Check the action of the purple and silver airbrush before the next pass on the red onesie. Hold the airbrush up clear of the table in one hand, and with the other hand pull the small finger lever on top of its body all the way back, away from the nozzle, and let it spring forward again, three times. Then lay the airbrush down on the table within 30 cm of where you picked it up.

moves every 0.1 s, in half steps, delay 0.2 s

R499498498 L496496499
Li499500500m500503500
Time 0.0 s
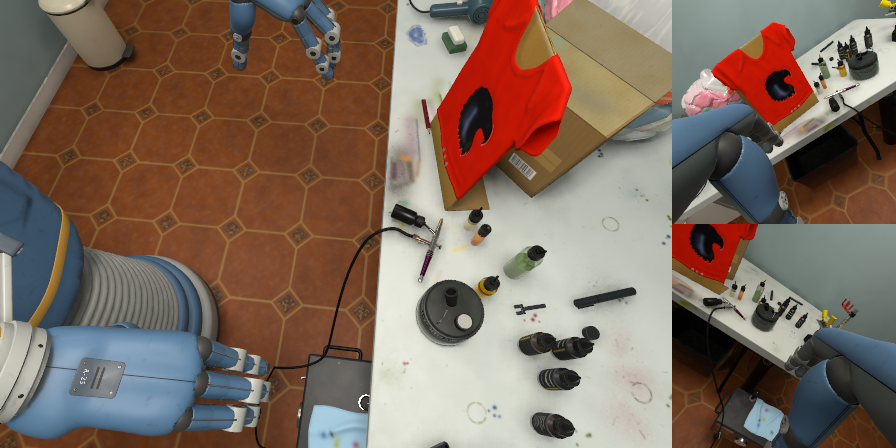C566 R447645255500600500599500488154t526483696i537667699m507668700r478668694e354487249 L472637399500600500401500512154t527517696i537333698m507332700r478331694e354550470

Li497500500m500531498r500517502
R496496499 Li493500499m501569477r500566490
Li492500499m503585440r502593454
Li493500499m503560433r504577417
Lm503525454r504534428
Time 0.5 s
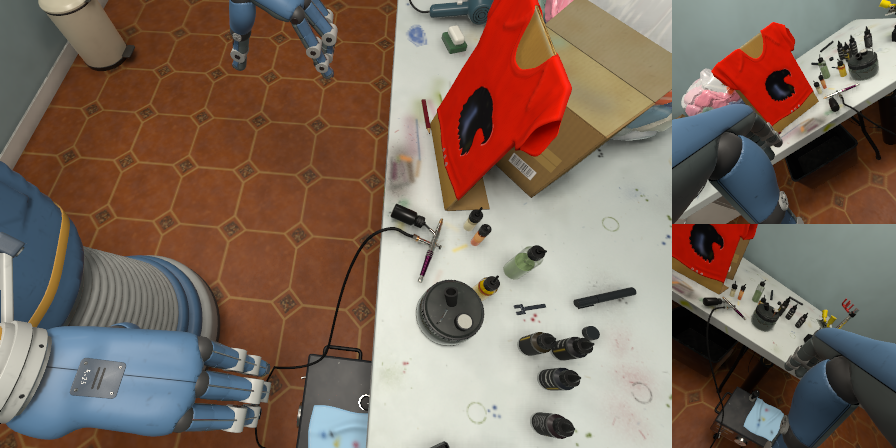C566 R447645255500600500599500488154t526483696i537667699m507668700r478668694e354487249 L472637399500600500401500512140t527517696i533333698m507370694r478359695e353550470

R499498498 Lm501506482
Lm500502490r500500489
Lm500500493
L502498490t500493502i500515503
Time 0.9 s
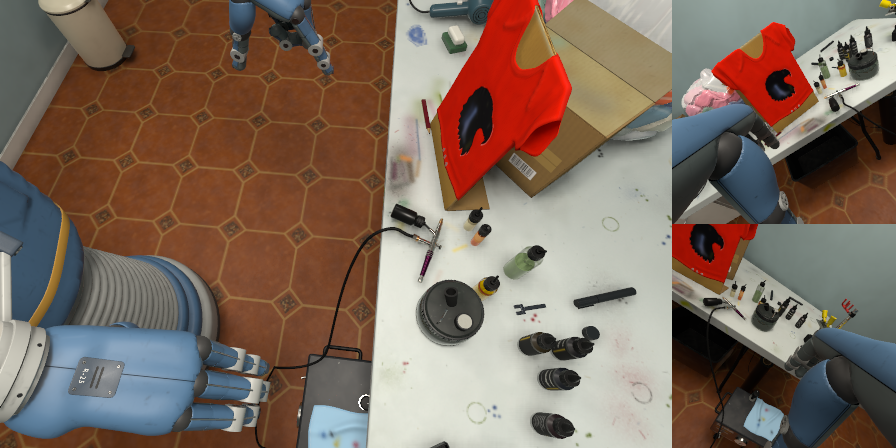C566 R447645255500600500599500488154t526483696i537667699m507668700r478668694e354487249 L472637399500600500401500512110t527518696i527334697m511430627r482435609e353550470

L509502471t500488502i500520503
L522510446500502500500i500517501
L535516416498504500500t500488500i500510500
L544522397498506500500t500490500i500510500
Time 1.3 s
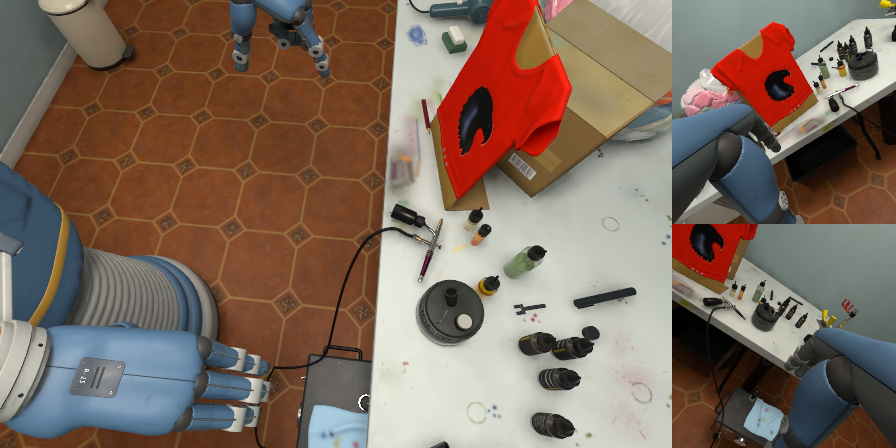C566 R447645255500600500599500488154t526483696i537667699m507668700r478668694e354487249 L473638397500600500401500512092t527508698i527351700m511430620r481435606e357547467

L550524389496506499500t500490500i500512500e603456422
L554526388494506499500t500490500i500511500
L558526389493506496500t500490500i500511500
L562526390493508496500t500490499i500511497
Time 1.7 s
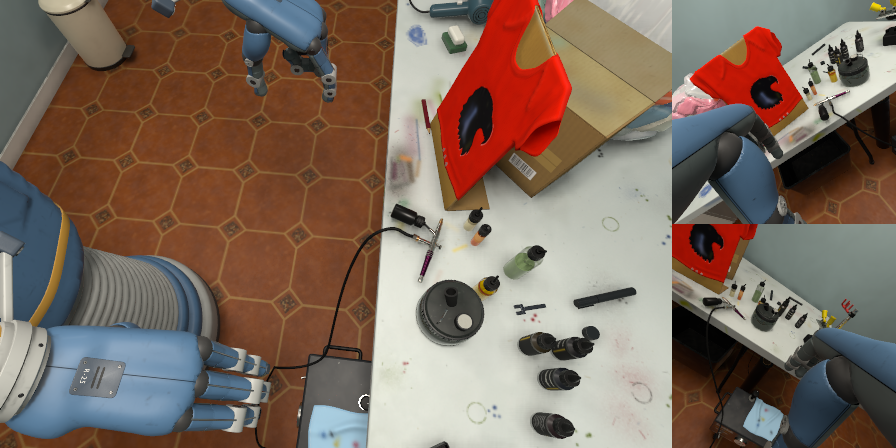C566 R447645255500600500599500488154t526483696i537667699m507668700r478668694e354487249 L480642383498600500401498515075t527497698i527363700m511430620r481435606e370538457

L564526392493508496500t500491499i501512491
L569526395493508496500t500490500i503512484e595514414
L572528398493508496500t500489499i504511482e587524421
L576528401493508496500t500489493i502510488
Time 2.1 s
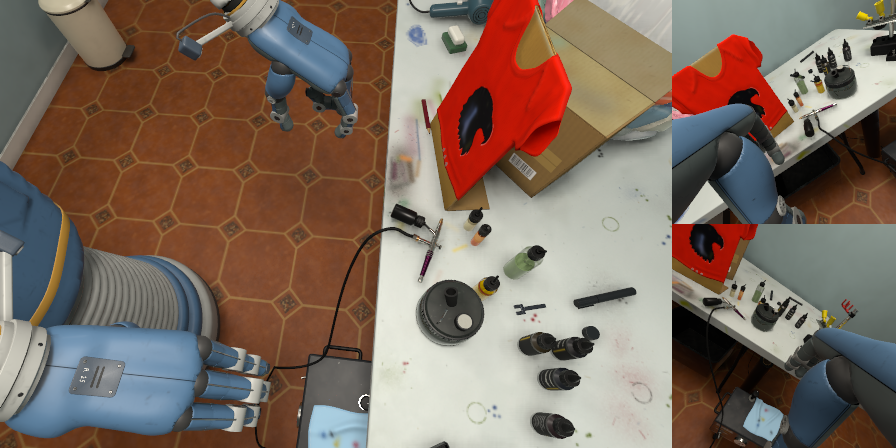C566 R447645255500600500599500488154t526483696i537667699m507668700r478668694e354487250 L492648362497600497402497519052t527483698i528381693m511430620r481435606e390534439

L579528404493508496500t501489487i501510495
L583528407493506496500t501491485i500506499
L586526410493506494500t501494488i500505500e576554416
L589528413493506494500t501489490i500504500
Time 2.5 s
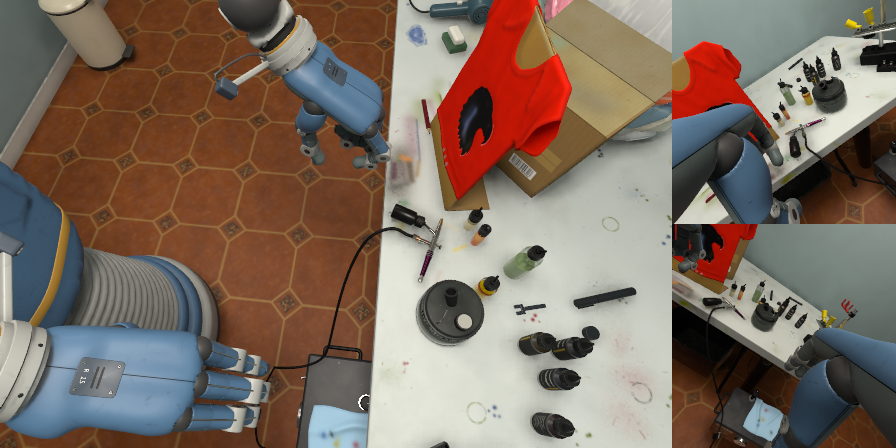C566 R447645255500600500599500488154t526483696i537667699m507668700r478668694e354487250 L505654345495600494403497525030t528468688i531395678m511430620r481435606e404539424

L592528418493506494500t501490494
L591528423493504494500t501491497i500502500
L582524434495504495500t500494500
L571518445496502493500t500496500m500500499e543572434
